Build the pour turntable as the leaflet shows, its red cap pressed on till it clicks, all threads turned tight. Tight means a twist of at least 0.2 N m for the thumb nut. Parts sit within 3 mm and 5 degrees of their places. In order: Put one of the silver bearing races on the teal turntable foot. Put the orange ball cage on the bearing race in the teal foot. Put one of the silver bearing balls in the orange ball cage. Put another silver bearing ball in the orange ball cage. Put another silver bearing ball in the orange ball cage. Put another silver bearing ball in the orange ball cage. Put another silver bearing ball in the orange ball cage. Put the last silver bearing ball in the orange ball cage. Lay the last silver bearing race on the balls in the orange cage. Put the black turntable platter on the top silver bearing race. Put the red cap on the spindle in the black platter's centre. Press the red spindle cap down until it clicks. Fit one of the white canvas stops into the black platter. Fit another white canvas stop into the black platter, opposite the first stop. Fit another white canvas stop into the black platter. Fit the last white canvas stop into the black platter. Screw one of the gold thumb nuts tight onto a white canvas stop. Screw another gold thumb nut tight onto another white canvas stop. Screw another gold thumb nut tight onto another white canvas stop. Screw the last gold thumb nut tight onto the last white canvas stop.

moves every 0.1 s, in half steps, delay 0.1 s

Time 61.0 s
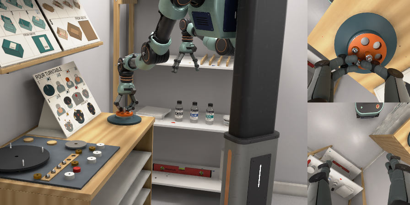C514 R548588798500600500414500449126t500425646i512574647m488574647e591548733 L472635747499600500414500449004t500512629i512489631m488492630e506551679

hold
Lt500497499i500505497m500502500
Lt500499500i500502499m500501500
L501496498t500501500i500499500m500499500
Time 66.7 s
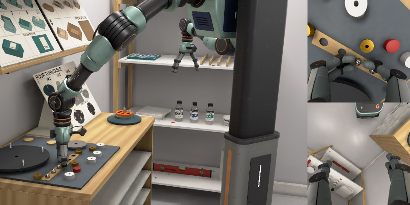C514 R548588798500600500414500449126t500425646i512574647m488574647e591548734 L426642594500600500527500404011t500515629i512486630m488486630e475523579

Lt500497501i500504501m500504501
Lt500500501i500504501m500504501
Lt500502500i500499500m500505500
Lm500505500
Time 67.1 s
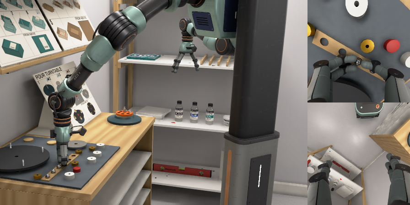C514 R548588798500600500414500449126t500425646i512574647m488574647e591548734 L426642594500600500527500404007t500514630i512488631m488491631e475523579

Lt500502500i500498500m500505500
Lt500498500i500502500m500500499
Lt500496499i500504499m500500499
Lt500494497i500505498m500501498
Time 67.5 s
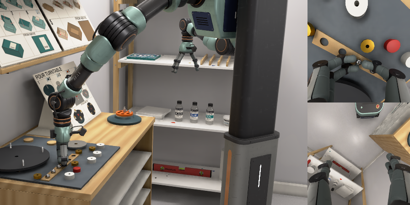C514 R548588798500600500414500449126t500425646i512574647m488574647e591548734 L426642594500600500527500404006t500514629i512488630m488493630e475523579

Lt500495498
L503494499i500505498m500502499
L503482499
L503468502498500499500t500497499m500501500
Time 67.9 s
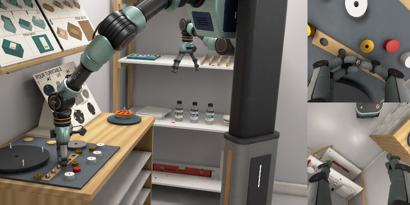C514 R547588798500600500414500449126t500425646i512574647m488574647e591548734 L426641594500600500527500404004t500512628i512488631m488494629e474521578

L505456508498502499500i500506497
L512460526498510496500
L521472550498520496500t500498500i500506498m500500501
L529482576499528497500
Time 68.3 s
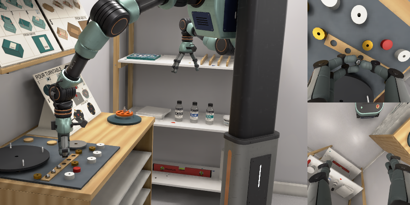C514 R548588798500600500414500449126t500425646i512574647m488574647e591548734 L428634599502600498520498402004t500512629i512488631m488494629e468511579

L535486593501534498500t500498499i500506497
L538488604501538498500
L538488604503538499500
L538488607503540499500
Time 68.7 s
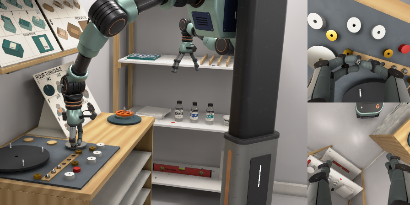C514 R548588798500600500414500449126t500425646i512574647m488574647e591548734 L435632620503600498494498400004t500512629i512488631m488494629e468514580

L539486605503540499500
L540488608502540501500
L538488607502538501500
L538488604502538501500
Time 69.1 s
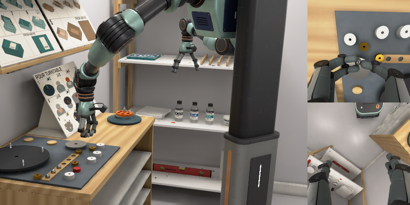C514 R548588798500600500414500449126t500425646i512574647m488574647e591548734 L443630642502600498466499406004t500512629i512488631m488494629e476530584

L538488604502540501500
L538488607502540501500
L540488608502540501500
L540488608502540501500
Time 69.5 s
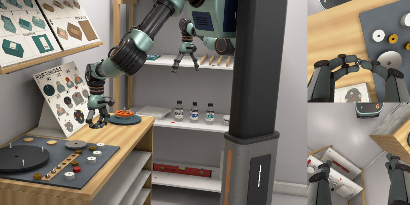C514 R547588798500600500414500449126t500425646i512574647m488574647e591548734 L450628664502600499441500419004t500512629i512488631m488494630e486550597

L539488605500538500500
L538488607500538500500
L538488604502538501500
L538488604502540501500
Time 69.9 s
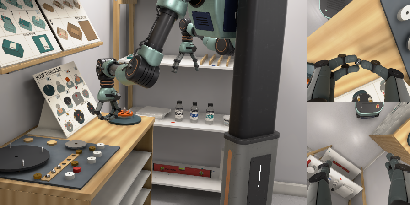C514 R548588798500600500414500449126t500425646i512574647m488574647e591548734 L458626686501600499421501439004t500512629i512488631m488494630e497563618

L538488604501540503500
L539488605501540503500
L539490605502538501500
L538492604502538501500
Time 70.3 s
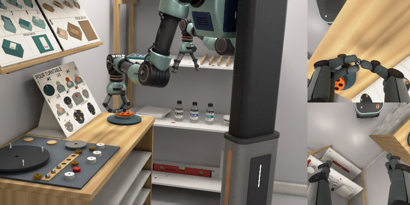C514 R548588798500600500414500449126t500425646i512574647m488574647e591548733 L465624708500600500407500463004t500512629i512488631m488494630e507567640

L538492607502540501500
L537494602502538501500
L533496590500534500500i500507495m500499501
L527496572500528500500t500497499
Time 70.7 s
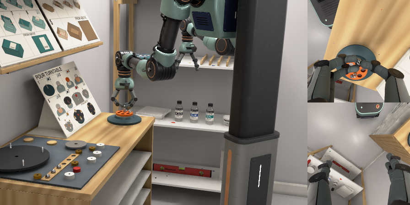C514 R548588798500600500414500449126t500425646i512574647m488574647e591548733 L472624730500600500401500490004t500512629i512488631m488494630e512563660

L517498545502518501500m500500501
L508500521502508501500
hold
L503498499
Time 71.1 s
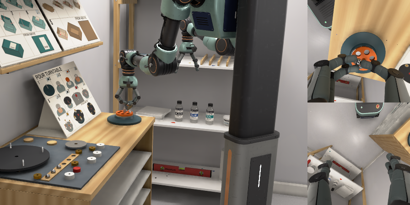C514 R548588798500600500414500449126t500425646i512574647m488574647e591548733 L475624736500600500400500498004t500513629i512488631m488495630e513561666

Lt500496498
hold
hold
L500512500
L500528500
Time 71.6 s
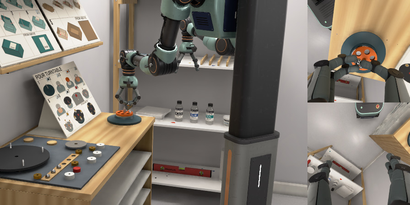C514 R548588798500600500414500449126t500425646i512574647m488574647e591548733 L475624736500600500400500498004t500512629i512488631m488494630e513561666

L500540500
L501540498
L501532498
L501524498
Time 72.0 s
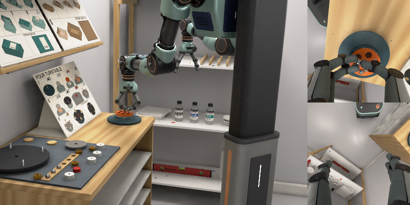C514 R548588798500600500414500449126t500425646i512574647m488574647e591548733 L475632737500600500400500498004t500512629i512488631m488494630e512560667

L501510498
hold
hold
Lt500498499i500504497
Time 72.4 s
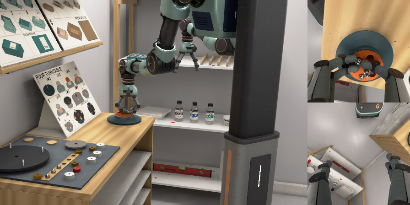C514 R548588798500600500414500449126t500425646i512574647m488574647e591548733 L475635737500600500400500498004t500512629i512488631m488495630e511560667

L501496498t500501500i500501500
L501494498t500502500i500498500m500498500
L501490498t500503500i500497500m500497500
L502476497t500504500i500496500m500495500
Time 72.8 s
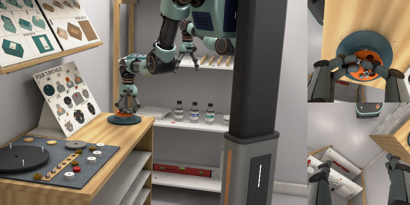C514 R548588798500600500414500449126t500425646i512574647m488574647e591548733 L475634737500600500400500498007t500514629i512487631m488493630e511560667

L502458497t500504500i500496500m500490500
L500448493
L497448486
L489466463498496499500
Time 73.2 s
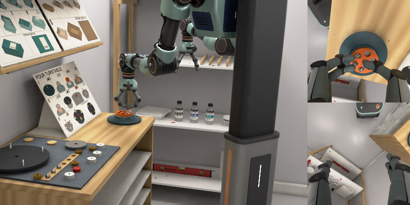C514 R548588798500600500414500449126t500425646i512574647m488574647e591548733 L474625736500600500400500498017t500518629i512483631m488484630e513561665

L480488437498490499500
L471500413498486499500
L467502396499486497500
L464504392499486497500
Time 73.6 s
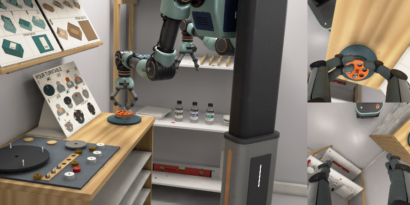C514 R548588798500600500414500449126t500425646i512574647m488574647e591548733 L469623719501600500401501490018t500518629i512483631m488483630e510565651

L464506392498484499500
L464506392498482499500
L465506395498484499500
L466508393498486499500
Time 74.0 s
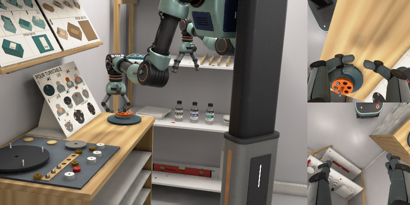C514 R548588798500600500414500449126t500425646i512574647m488574647e591548734 L461625697502600499402501478018t500518629i512483631m488483630e501566630

L464508392498484499500
L466506393499484497500
L466506393498484496500
L466508393497484498500
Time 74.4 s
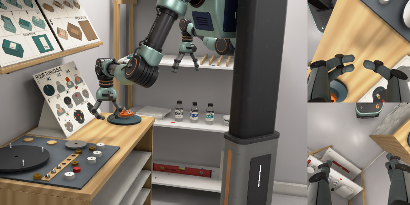C514 R548588798500600500414500449126t500425646i512574647m488574647e591548734 L454627675503600498406503467018t500518629i512483631m488483630e491557608

L464506392498484499500
L466506393498484499500
L466506393498484499500
L466506393498484499500
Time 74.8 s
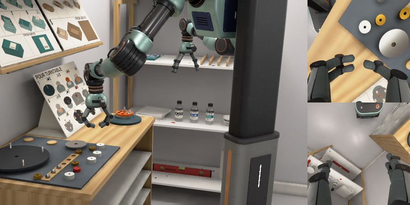C514 R547588798500600500414500449126t500425646i512574647m488574647e591548734 L446629653505600497410503456018t500518629i512483631m488483630e480541590

L467506392498484499500
L466506393498486499500
L466506393499486502500
L466506393499484502500
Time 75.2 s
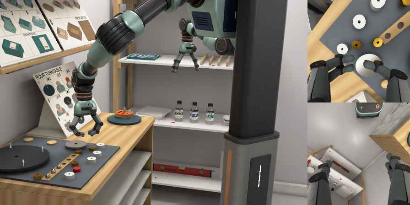C514 R547588798500600500414500449126t500425646i512574647m488574647e591548734 L438631631505600496415502447018t500518629i512483631m488483630e471522582

L468506394498484499500
L465506391498484499500
L465506391499484502500
L468506394501484503500
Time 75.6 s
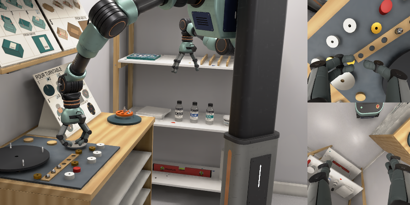C514 R547588798500600500414500449126t500425646i512574647m488574647e591548734 L431633609506600496422502437018t500518629i512483631m488483630e467512581

L469504395502486504500
L471504404503486507500
L475504413502488508500
L484510441503490507500
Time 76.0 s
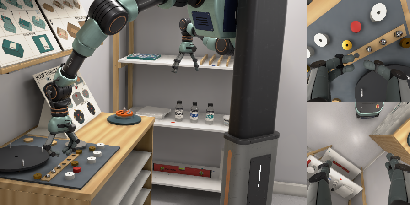C514 R548588798500600500414500449126t500425646i512574647m488574647e591548734 L424634589502600499429501430018t500518629i512483631m488483630e469511579

L493514468504496505500
L500512488502498504500
hold
hold
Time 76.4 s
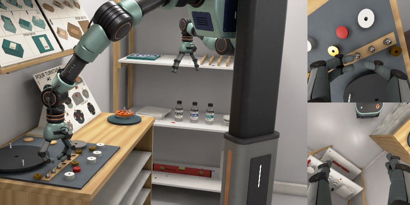C514 R548588798500600500414500449126t500425646i512574647m488574647e591548734 L423637585500600500431500428018t500518629i512483631m488483630e472515578

hold
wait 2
L504496500
hold
L504496500
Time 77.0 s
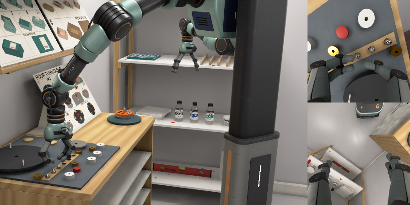C514 R548588798500600500414500449126t500425646i512574647m488574647e591548734 L423637585500600500430500428018t500518629i512483631m488483630e472515578

hold
hold
L505510496
L508522495
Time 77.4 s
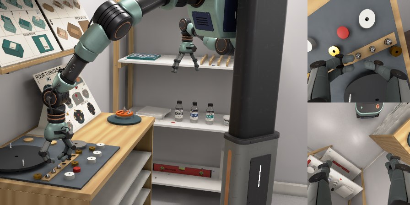C514 R548588798500600500414500449126t500425646i512574647m488574647e591548734 L423637585500600500430500428018t500518629i512483631m488483630e472516578

L508528495
L504522498
L503512499
hold
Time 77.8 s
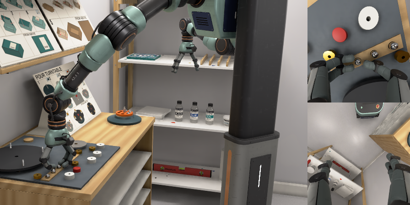C514 R548588798500600500414500449126t500425646i512574647m488574647e591548734 L424642584500600500430500428018t500518629i512483631m488483630e476523579

Lm500500501
hold
Lt500495501i500504500m500504501
Lt500495500i500505500m500505500
Lt500495500i500505500m500505500
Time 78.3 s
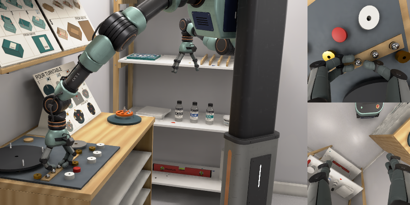C514 R548588798500600500414500449126t500425646i512574647m488574647e591548734 L424642584500600500430500428014t500516630i512485631m488485631e476523579

Lt500496500i500505500m500505500
Li500505500m500505500
Lt500502500i500500499m500505500
L503500499t500501500i500501500m500501500
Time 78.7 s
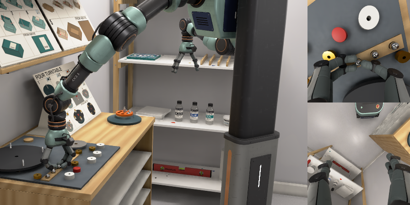C514 R548588798500600500414500449126t500425646i512574647m488574647e591548734 L424642584500600500430500428006t500513630i512489631m488490631e476523578

Lt500498498i500502499m500501499
Lt500495498i500504499m500501499
Lt500494497i500504498m500502498
L503496499
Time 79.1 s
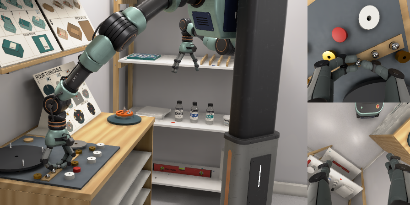C514 R548588798500600500414500449126t500425646i512574647m488574647e591548734 L424642584500600500430500428005t500513629i512489631m488491630e476523579

L501488498498500499500i500505498m500503498
L502476501
L503460507498500496500
L508454519497498493500
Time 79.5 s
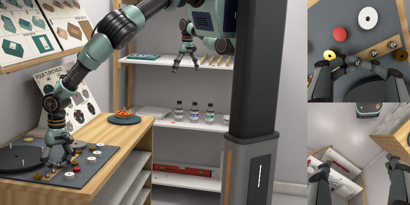C514 R547588798500600500414500449126t500425646i512574647m488574647e591548734 L424639584500600499430500428004t500512629i512489631m488491630e473517578

L515466544497494493500
L522480572496490495500
L529486596496486495500
L529488604497486498500
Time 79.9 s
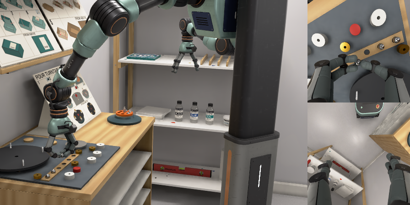C514 R548588798500600500414500449126t500425646i512574647m488574647e591548734 L427634595505600497434500425004t500512629i512489631m488491630e467511580

L530488609498484499500
L532488610500484500500
L531488607502484501500
L532488610501484503500
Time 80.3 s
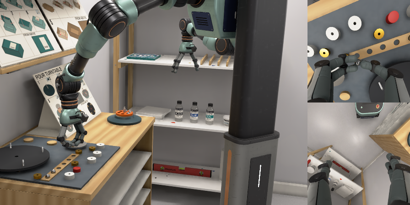C514 R547588798500600500414500449126t500425646i512574647m488574647e591548734 L432632618506600496443500418004t500512629i512489631m488491630e469517582

L530488609501484503500t500496499i500506497
L532490610502484501500
L532490610502484501500
L532490610499484502500
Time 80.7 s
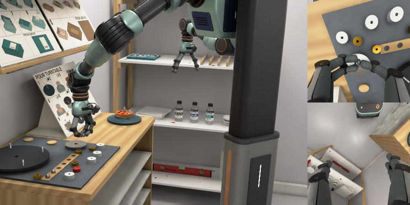C514 R548588798500600500414500449126t500425646i512574647m488574647e591548734 L438630641505600497453500412004t500512629i512489631m488491630e475533587

L532488610501484503500
L531488607501486503500
L530488606501486503500t500497499m500503499
L532490610501484503500t500498499i500505497m500502499
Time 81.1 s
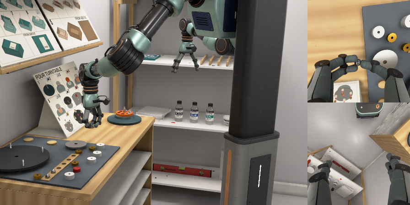C514 R548588798500600500414500449126t500425646i512574647m488574647e591548734 L444628664504600497462499407004t500512629i512489631m488491630e484551602

L532490610501484503500
L531490607501486503500
L531488607501486503500
L533488608501484503500
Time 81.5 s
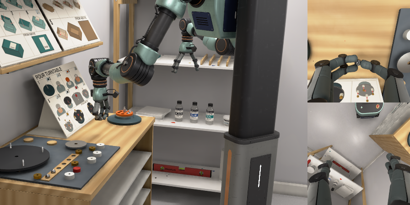C514 R548588798500600500414500449126t500425646i512574647m488574647e591548734 L450626687503600498473499404004t500512629i512489631m488491630e493562623

L532488610501484503500
L530490609502484504500
L532490610502484504500
L530490606501486503500
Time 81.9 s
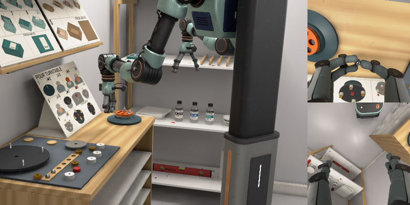C514 R548588798500600500414500449126t500425646i512574647m488574647e591548733 L456625710501600499484499401004t500512629i512489631m488491630e500564646

L531492607502486501500
L530492609502484501500
L528494601502484501500t500497499i500506496m500503499
L526494593502486501500
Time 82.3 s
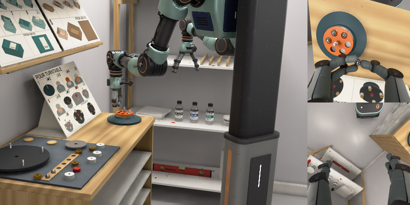C514 R548588798500600500414500449126t500425646i512574647m488574647e591548733 L462624733501600499495499400004t500512629i512489631m488491630e503558667

L519498565502492501500
L513498540502494501500t500496498
L507500516
hold
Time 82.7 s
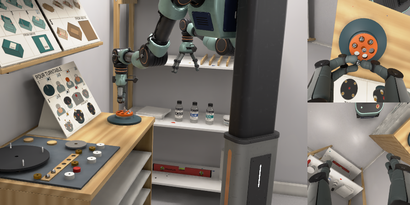C514 R548588798500600500414500449126t500425646i512574647m488574647e591548733 L466624745500600500502500400004t500512629i512489631m488491631e504553676

hold
hold
hold
hold
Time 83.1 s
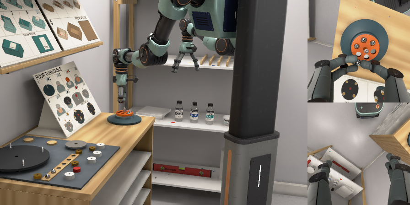C514 R548588798500600500414500449126t500425646i512574647m488574647e591548733 L466624746500600500502500400004t500512629i512489631m488491631e504553676

L499498497
L498500496
hold
hold
hold
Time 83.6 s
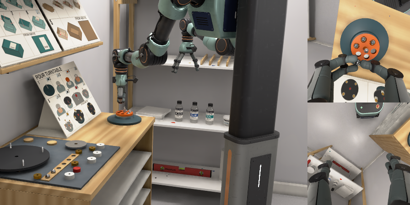C514 R548588798500600500414500449126t500425646i512574647m488574647e591548733 L465624745500600500502500400004t500512629i512489631m488491631e503553676

L501510498
L501526498
L502538497
L502540497i500507495
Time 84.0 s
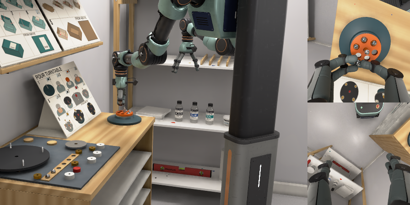C514 R548588798500600500414500449126t500425646i512574647m488574647e591548733 L465629745500600500502500400004t500512629i512489631m488491631e502552677

L502532497
L502522497
L501508498
hold
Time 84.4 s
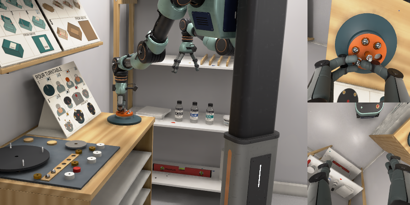C514 R548588798500600500414500449126t500425646i512574647m488574647e591548733 L465635745500600500502500400004t500512629i512490631m488491631e501550678

hold
L502498497
Lt500498499i500505496m500502499
Lt500499500i500502499m500501500
L501494498t500501500i500499500m500499500
Lt500502500i500498500m500498500
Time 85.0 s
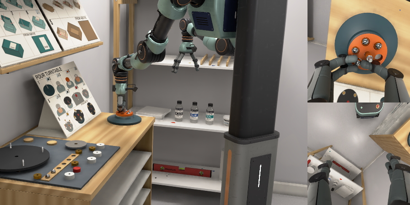C514 R548588798500600500414500449126t500425646i512574647m488574647e591548733 L465635745500600500502500400005t500512629i512489631m488491631e501550679

L502490497t500503500i500496500m500496500
L502474497t500505500i500495500m500495500
L502456497i500495500m500493500
L500446493m500495500
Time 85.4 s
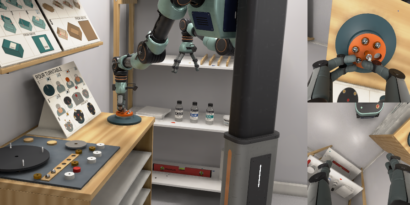C514 R548588798500600500414500449126t500425646i512574647m488574647e591548733 L465631745500600500502500400013t500516630i512485631m488487631e502552677

L499450483
L491468457498496499500
L484488430498494499500
L478500405498492499500
